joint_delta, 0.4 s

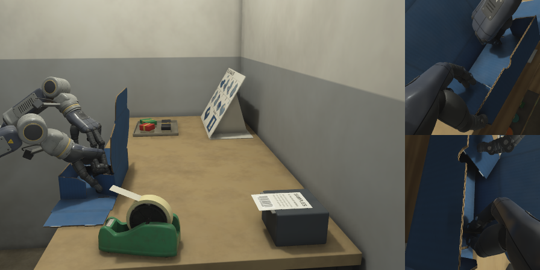R joints 17 23 -37 91 16 -62 -46, 563 -85 23, 44 -25 -86, 52 85 2, 0, tips 10 38 124, 23 48 125, 6 49 121, -10 42 56, -22 42 51. L joints -5 20 -3 104 17 -86 -19, 492 87 65, 4 -4 -100, -85 53 -5, 60, tips 17 -11 125, 23 -85 126, 7 -88 125, -10 -41 61, -21 -40 55. Torso joints 530. Base. Camera 768 -1007 422, 8 96 -27, 100 -9 -1

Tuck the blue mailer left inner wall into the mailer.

R501499500465513511489500t511542475i494479489m499484492r500499501l501500500 L529508478483519479325498t499500500i500500500m499504500r500500501l500500500 T499 B500500500
